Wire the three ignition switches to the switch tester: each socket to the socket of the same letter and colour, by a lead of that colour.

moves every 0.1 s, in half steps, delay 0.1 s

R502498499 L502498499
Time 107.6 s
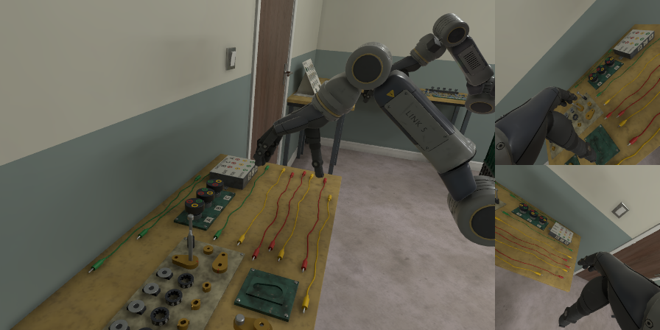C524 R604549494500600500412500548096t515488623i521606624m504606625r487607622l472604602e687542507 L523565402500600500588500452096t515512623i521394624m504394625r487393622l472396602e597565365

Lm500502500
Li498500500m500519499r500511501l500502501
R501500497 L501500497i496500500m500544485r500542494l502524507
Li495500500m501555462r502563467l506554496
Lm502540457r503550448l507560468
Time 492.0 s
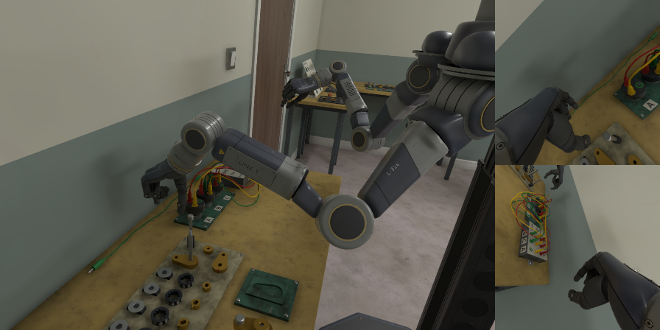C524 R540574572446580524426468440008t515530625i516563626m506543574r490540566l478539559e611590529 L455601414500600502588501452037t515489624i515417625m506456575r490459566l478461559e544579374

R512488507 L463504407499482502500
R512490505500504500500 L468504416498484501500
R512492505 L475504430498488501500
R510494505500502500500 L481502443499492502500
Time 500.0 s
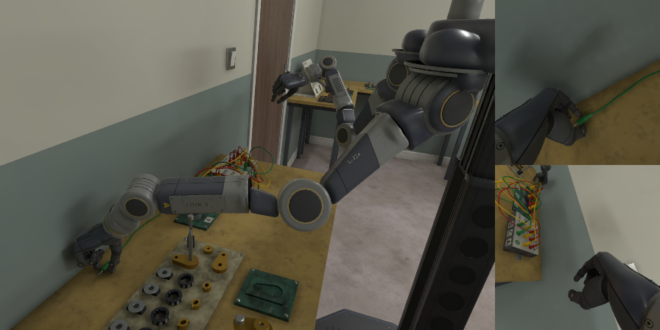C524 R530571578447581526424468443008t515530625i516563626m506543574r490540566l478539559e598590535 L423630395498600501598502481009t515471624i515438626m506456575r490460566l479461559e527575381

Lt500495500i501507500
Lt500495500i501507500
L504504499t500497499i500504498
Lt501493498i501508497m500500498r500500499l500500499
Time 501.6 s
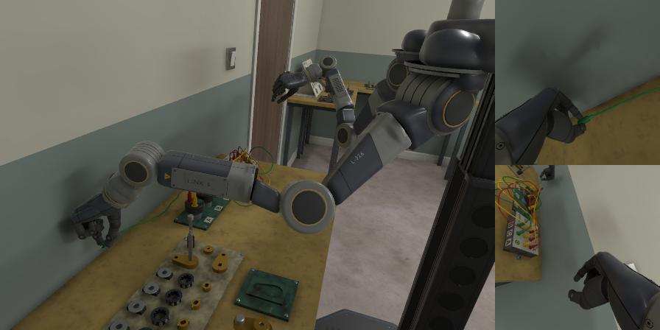C524 R530571578447581526424468443008t515530625i516563626m506543574r490540566l478539559e598590535 L425613396498600500598502481001t515466624i516446626m506456564r491459557l479460552e527574377

L502494501
L509456508501500502500m500499500r500499499l500499499
L514414519501500504500
L518396526502502508500
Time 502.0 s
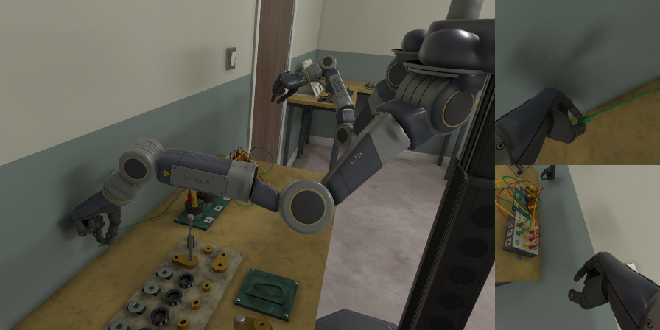C524 R530571578447581526424468443008t515530625i516563626m506543574r490540566l478539559e598590535 L425607397497600501598503481001t515466624i516446626m507455563r490458556l478458551e527573376

L521396533503502511500
L522400539505502515500
L524404543505502517500e497494497
L524404545505502517500
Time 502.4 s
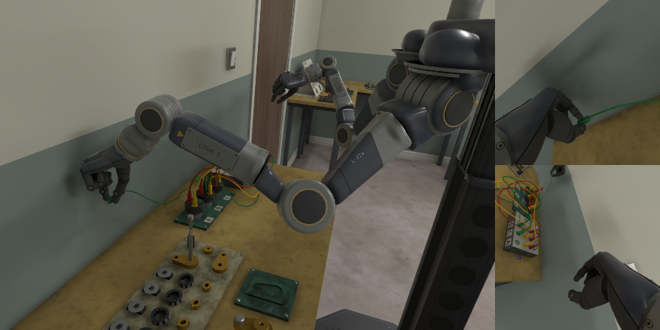C524 R530571578447581526424468443008t515530625i516563626m506543574r490540566l478539559e598590535 L429587404489599503597512480001t515466624i516446626m507455563r490458556l478458551e527573376

L525404547505504517500
L525404549506504519500
L525406547506504521500
L525406547506504521500
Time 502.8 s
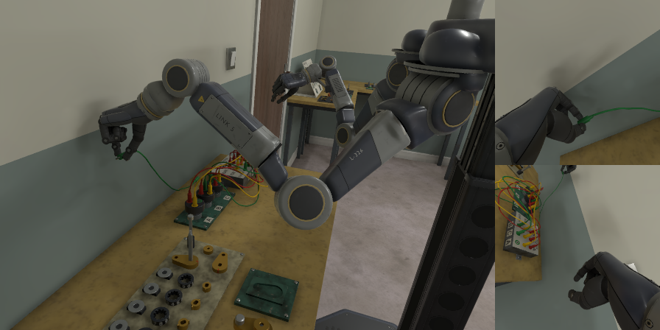C524 R530571578447581526424468443008t515530625i516563626m506543574r490540566l478539559e598590535 L433566415475596507594526479001t515466624i516446626m507455563r490458556l478458551e525571377

L525404547506504521500
L525404547506502521500e478472511
L525406547506502521500
L524406545506504521500
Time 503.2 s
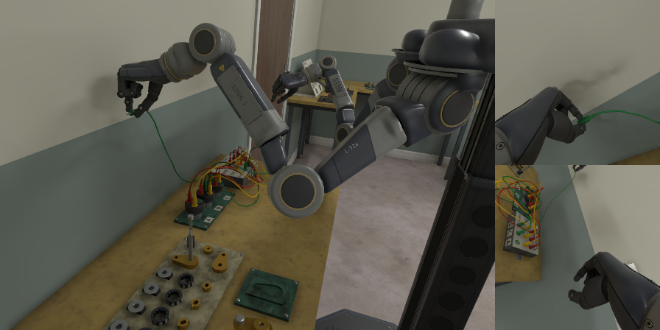C524 R530571578447581526424468443008t515530625i516563626m506543574r490540566l478539559e598590535 L438544426459591512588542478001t515466624i516446626m507455563r490458556l478458551e521567379

L524406545506504521500
L524406545505504524500
L525406547505504524500
L525406547506502521500t503486496i502511496e478456523
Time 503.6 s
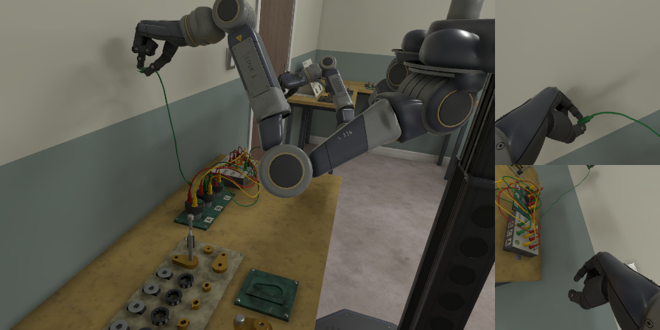C524 R530571579447581526424468443008t515530625i516563626m506543574r490540566l478539559e598590535 L443520438444581518577559478001t515466624i516446626m507455563r490458556l478458551e515558385

L524406545506502521500e478452523
L524406545506504521500e480452529
L524406545506504519500e482450531
L524406545506502519500
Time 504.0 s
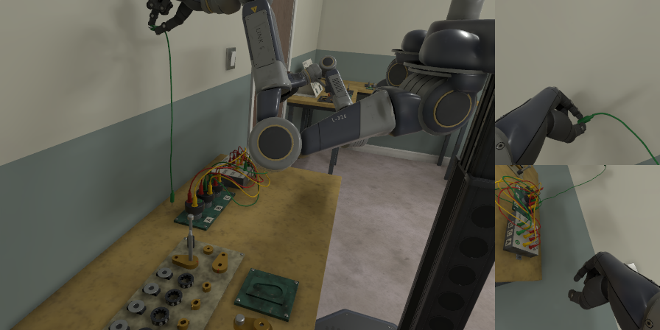C524 R530571579447581526424468443008t515530625i516563626m506543574r490540566l478539559e598590535 L447499449432570523567571479001t515466624i517445626m507455563r490458556l478458551e511546391

L527408546506502519500
L536414550505502517500
L547420552505504515500
L559432557503506511500
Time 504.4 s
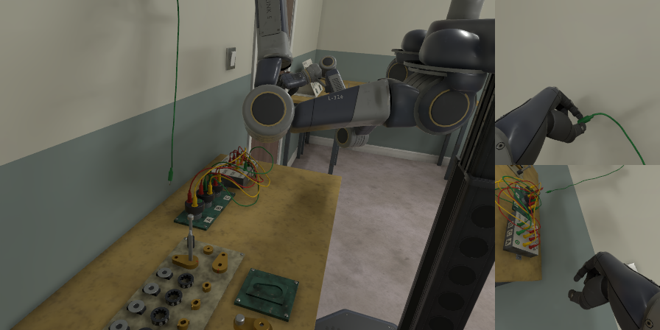C524 R530571579447581526424468443008t515530625i516563626m506543574r490540566l478539559e598590535 L454479460424559527556580481001t515466624i517445626m507455563r490458556l478458551e509535401

L572448558502508506500e500454540
L582466557501512502500
L589480552501516502500
L593490551501518502500
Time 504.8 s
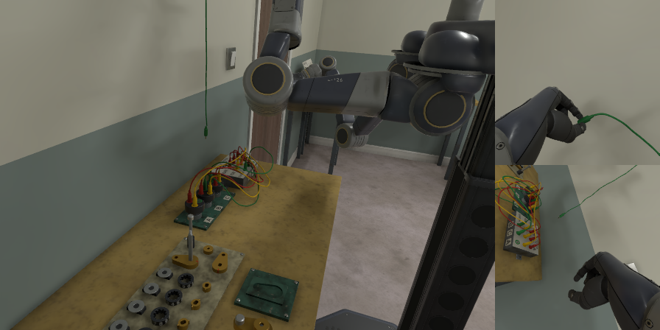C524 R530571579447581526424468443008t515530625i516563626m506543574r490540566l478539559e598590535 L467470472424556532552583478001t515466624i517445626m507455563r490458556l478458551e509528407

L592498549500520500500
L592500549499520498500
L595500551500520500500e512482540
L595498551500520500500e512484538
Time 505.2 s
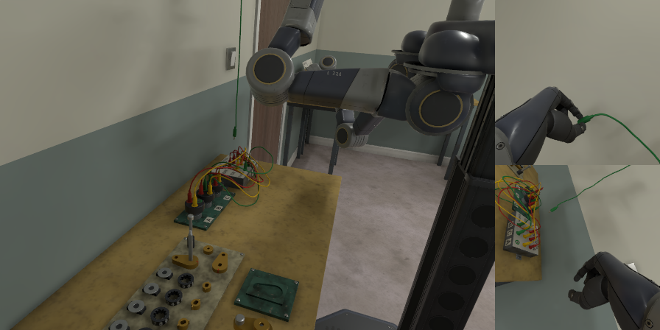C524 R530571579447581526424468443008t515530625i516563626m506543574r490540566l478539559e598590535 L491469486430556544547583470001t515466624i517445626m507455563r490458556l478458551e511524419

L594498549500520500500e515486543
L592500549500520500500e518488545
L592500549500520500500
L592500549499518498500
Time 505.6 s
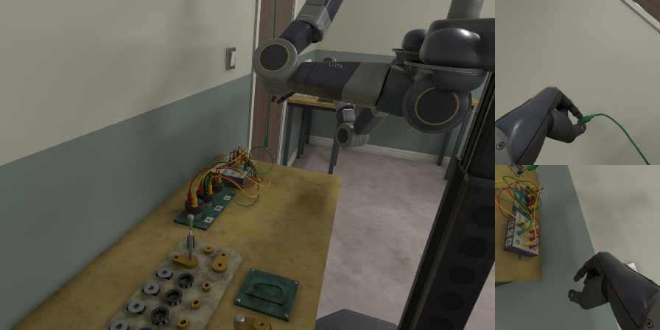C524 R530571579447581526424468443008t515530625i516563626m506543574r490540566l478539559e598590535 L511469498437556554542583463001t515466624i517445626m507455563r490458556l478458551e516520429

L592508549499518498500
L591524543502516499500
L585542539502516499500
L567564528501518491500e511540522
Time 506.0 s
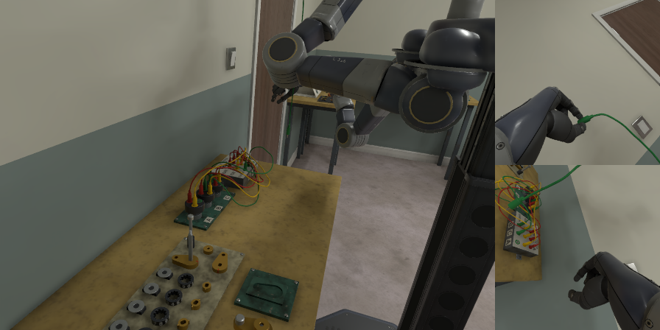C524 R530571579447581526424468443008t515530625i516563626m506543574r490540566l478539559e598590535 L530471509444556561538583459001t515466624i517445626m507455563r490458556l478458551e520519438

R498498494 L546584515502520480500e500562506
R491496471500498500500 L528594502503522474500
R483494445500496500500 L515596493502524472500
R476494422500494500500 L506596486502524472500t504487496
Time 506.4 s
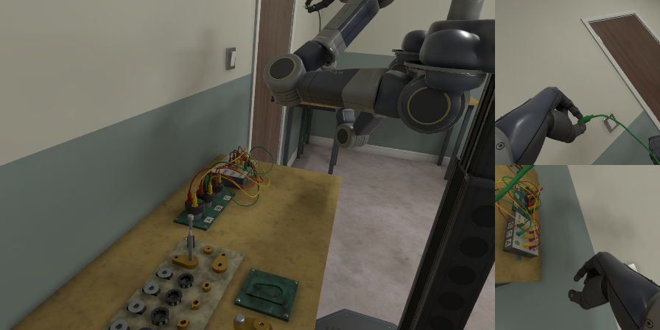C524 R529571577447581525424468443008t515530625i516563626m506543574r490540566l478539559e598590534 L541489514461561569541579454001t515466624i517445626m507455563r490458556l478458551e521533440

R471494406500494500500 L499598477503524474500
R470494401500492500500 L491596463503522476500e503620422
R469494399500492500500 L482592449502520479500
R469494399501492502500 L472580435502518480500
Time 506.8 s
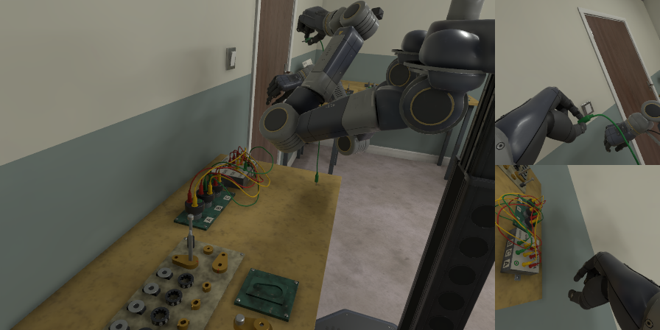C524 R523570558446581523427468439008t515530625i516563626m506543574r490540566l478539559e597594527 L542511509486564575548571448001t516466625i517445626m507455563r490458556l478458551e522558428

R470494401501490502500 L464566423500516481500
R470494401500490500500 L457554413500518481500
R470494401500490500500 L452544410502518480500
R468494401500490500500 L450540411502518479500
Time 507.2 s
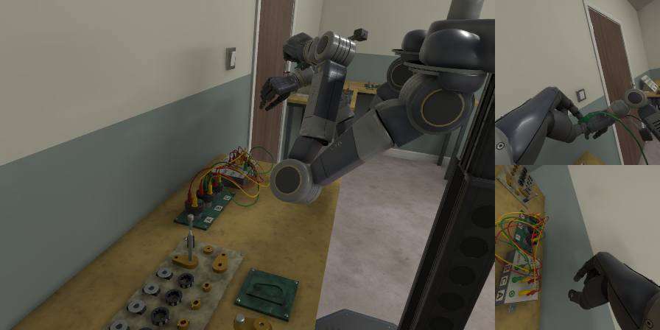C524 R516569535444581519431468434008t515530625i516563626m506543574r490540566l478539559e596596520 L535527493506564577550564442001t517466625i517445626m507455563r490458556l478458551e530581405

R468494401500490500500 L450542413502520479500
R470494402499490502500 L449546415500520481500
R470494402499490502500 L450552419501516483500
R470496402500490500500 L452558425502514485500t501487496
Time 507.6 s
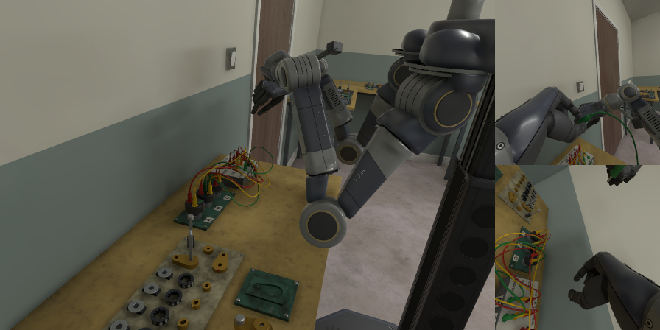C524 R508568513443580515437468430008t515530625i516563626m506543574r490540566l478539559e593596516 L524536474526560576552558437001t517466625i517445626m507455563r490458556l478458551e543591390

R470494402500490500500 L451564429501512489500
R468494403501490502500 L449570436499512490500
R468494403500490500500 L449576442499512490500
R470494402498490501500 L448578447500512487500e508500485
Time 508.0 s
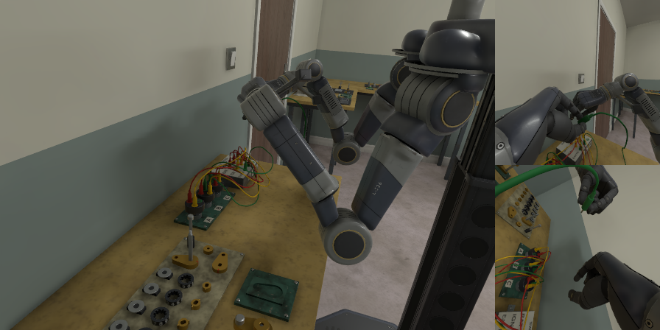C524 R500567488442581511443469424008t515530625i516563626m506543574r490540566l478539559e585594512 L511553456541555573551553432001t516466625i517445626m507455563r490458556l478458551e553596386

R470494402499490502500 L449580449500512487500
R470496402501490502500 L451580448500512487500
R470496402500490500500 L451578450500510487500
R475502403498492501500 L453572456499510490500
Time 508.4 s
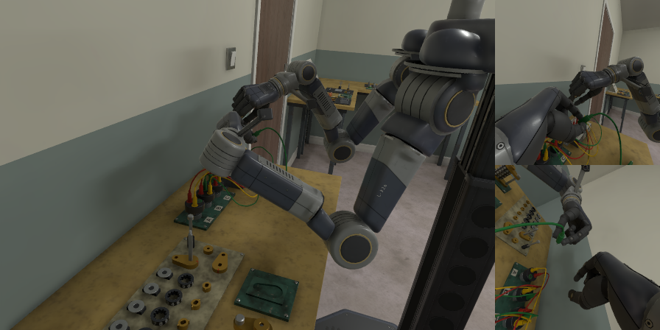C524 R493566469441580507448468421008t515530625i516563626m506543574r490540566l478539559e579591508 L501568446551550570550549429001t516466625i517445626m507455563r490458556l478458551e552595384

R479510404499492502500 L459566460500508492500
R489522416501492502500 L469552468500506494500
R502532430500494500500 L478538475499504496500
R511536455498496501500 L490520488
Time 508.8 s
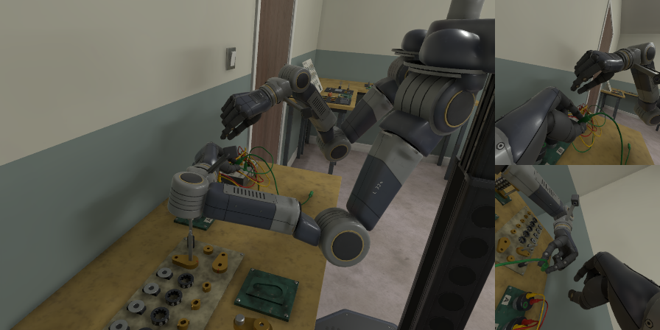C524 R488570446441581503454469417008t515530625i516563626m506543574r490540566l478539559e573588501 L491584435559545567549546426001t516466625i517445626m507455563r490458556l478458551e546591381

R517536474499496502500 L499504498
R514522492
hold
R502500501
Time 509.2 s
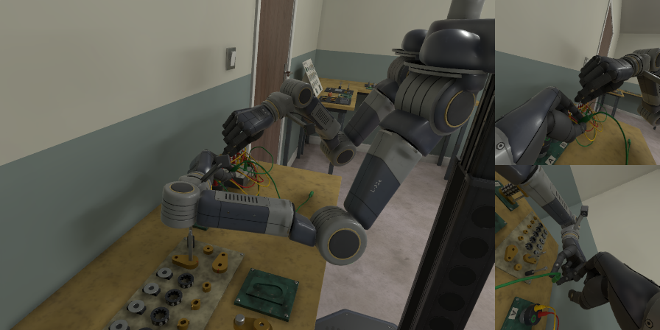C524 R490576441440580501455468416008t515530625i516563626m506543574r490540566l478539559e577591500 L490585434560545566549546425001t516466625i517445626m507455563r490458556l478458551e545591381

hold
hold
hold
R503498503
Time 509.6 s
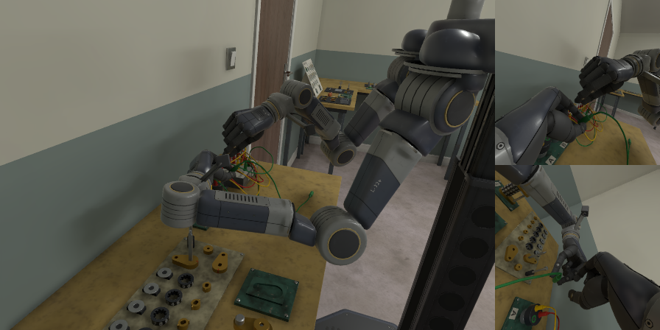C524 R490576440440580501455468416008t515530625i516563626m506543574r490540566l478539559e577591500 L490585434559545566549546425001t516466625i517445626m507455563r490458556l478458551e545591381

hold
R503498503
hold
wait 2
R513504494
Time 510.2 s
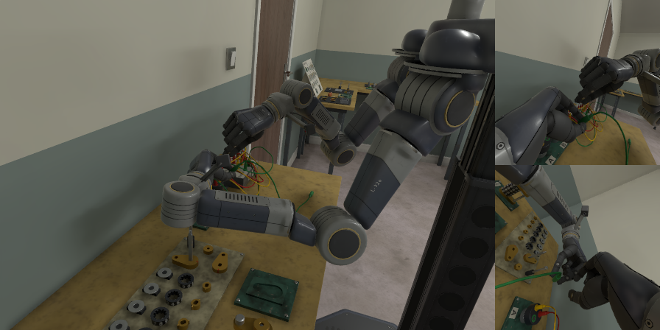C524 R490576441440580501455468416008t515530625i516563626m506543574r490540566l478539559e577591500 L490585434559545566549546425001t516466625i517445626m507455563r490458556l478458551e545591381

R523512485499500502500
R528516481499500504500
R528516481
R523514485501500502500
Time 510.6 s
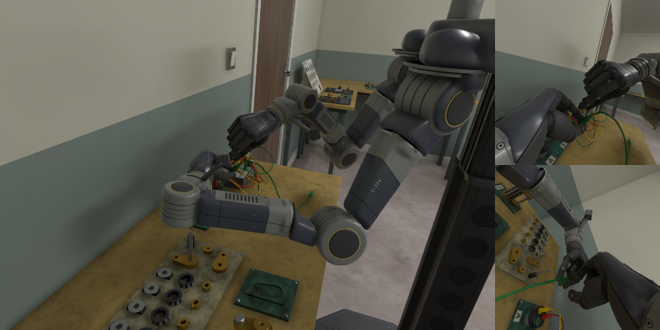C524 R494579437439579501456467417008t515530625i516563626m506543574r490540566l478539559e582594499 L490585434559545566549546425001t516466625i517445626m507455563r490458556l478458551e545591381

R516508491
R509504495
hold
hold
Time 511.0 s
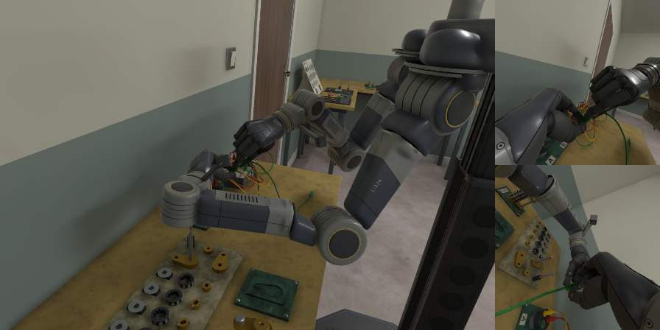C524 R497581435438579501456467416008t515530625i516563626m506543574r490540566l478539559e583595499 L490585434559545566549546425001t516466625i517445626m507455563r490458556l478458551e545591381

hold
Rt500507500i500494500
hold
Rt500507500i500494500 Lt501487496
Rt501507500i501494500
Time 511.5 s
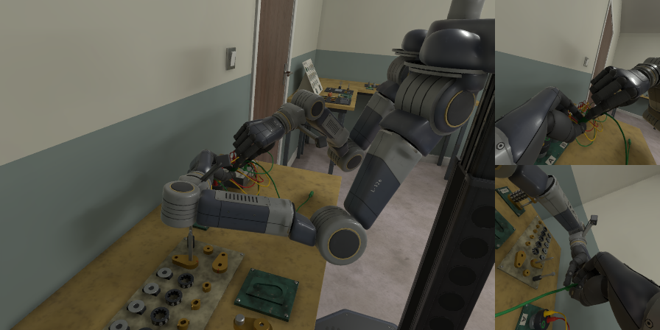C524 R497581435438579501456467416000t515536625i516558626m506543574r490540566l478539559e583595499 L490585434559545566549546425001t516466625i517445626m507455563r490458556l478458551e545591381

Rt501507500i501494500
Rt500504499i500496499
Rt500508497i501492497m500500499r500500499l501500499
Rt501513496i502488496m500500497r500500497l501500497
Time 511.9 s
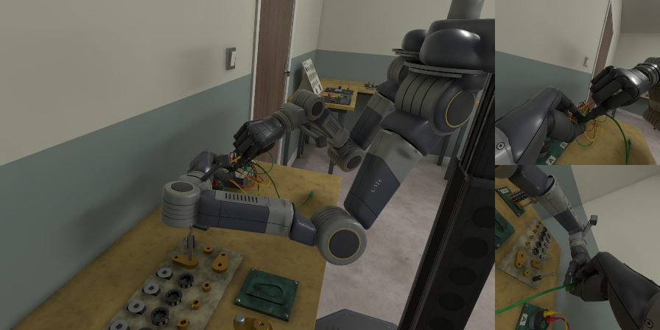C524 R497581435438579501456467416000t515537626i516554626m506543574r490540566l478539559e583595499 L490585434559545566549546425001t515466624i517445626m507455563r490458556l478458551e545591381

hold
Rm500500497r500500497l501500497
Rm500500497r500500497
Rt501515496m500500497l500500498
Rm500500497r500500497l500500498
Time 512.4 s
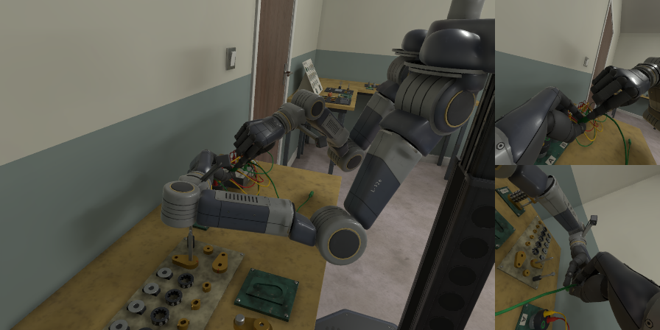C524 R497581435438579501456467416000t515537626i516553626m506544569r490540561l479539555e583595499 L490585434559545566549546425001t515466624i517445626m507455563r490458556l478458551e545591381

hold
Rm500500497r500501498l500501498 Lt502490497i501509497
Lt500497499i500503499
Lt500501500i500499500
Rm500501499r500501499l500501499 Lt500502500i500498500
R502498501 Lt500503500i500497500
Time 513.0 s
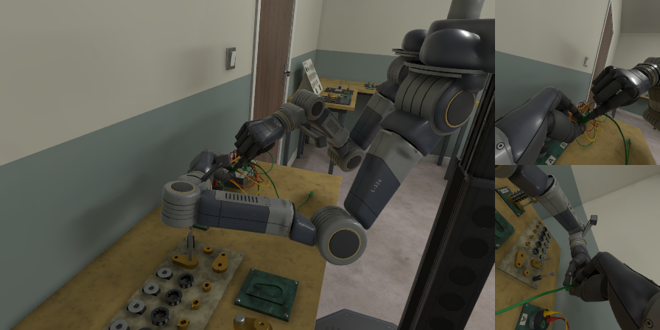C524 R497581435438579501456467416000t515537626i516553626m506544565r490541558l478541553e583595499 L490585434559545566549546425003t515467625i516444626m507455563r490458556l478458551e545591381

Lt500504500i500496500
Li499494500m500502503r500500503l500502504
Lt500501500m500501503r500501504l500501503
Lt500499500m500501507r500502507l501502506
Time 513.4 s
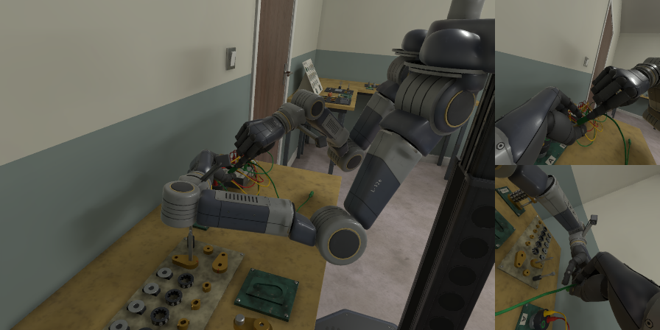C524 R497581435438579501456467416000t514537626i516553626m506545564r490541558l478541552e583595499 L490585434559545566549546425008t515471625i516439626m507455564r490458557l478459551e545591381

Li500499499m500500504r500501504l500500503
L499498498r500499503l500500503
L485488484499500502500m500500502r500500502l500500502
R501498502499500498500 L470478471498500507500r500500502
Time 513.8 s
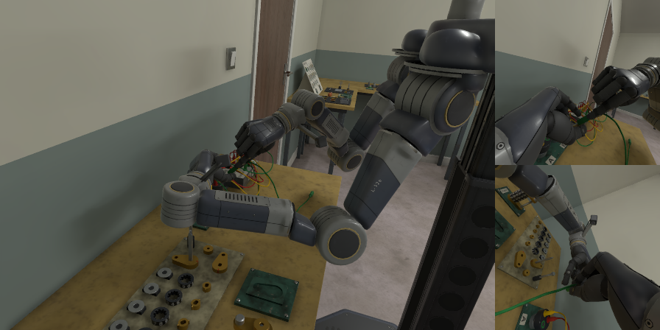C524 R497581435438579501456467416000t514537626i516553626m506545564r490541558l478541552e583595499 L490585434559545566549545425008t515470625i516437625m507456570r490459563l478460557e545591381

R486498510497504490500 L468480472495500518500m500500502
R473496521495508483500 L473488479492500530500m500500502r500501501l501500501
R470496524493512477500 L475494487490500536500m500500502r500501501
R468496524494514473500 L476498491488500537500m499500502
